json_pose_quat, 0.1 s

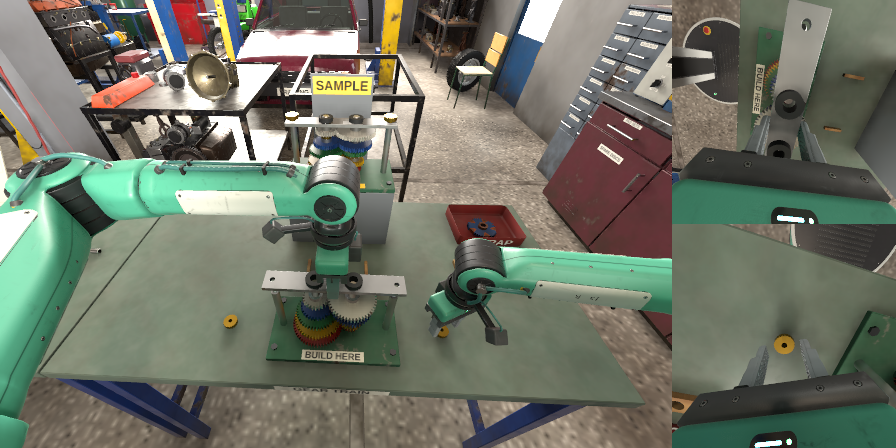R 412 -250 35, 1 0 -100, -35 94 -1, 46. L 434 -10 180, 0 0 -100, 100 -8 0, 39. Base. Camera 138 -4 602, 73 -2 -68, -3 -100 0
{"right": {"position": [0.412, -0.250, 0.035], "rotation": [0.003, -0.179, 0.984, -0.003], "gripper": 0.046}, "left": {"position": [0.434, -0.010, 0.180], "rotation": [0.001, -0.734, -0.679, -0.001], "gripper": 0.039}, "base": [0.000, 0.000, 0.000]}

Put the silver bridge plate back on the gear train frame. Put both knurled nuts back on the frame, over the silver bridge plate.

{"left": {"position": [0.433, -0.010, 0.177], "gripper": 0.030}}
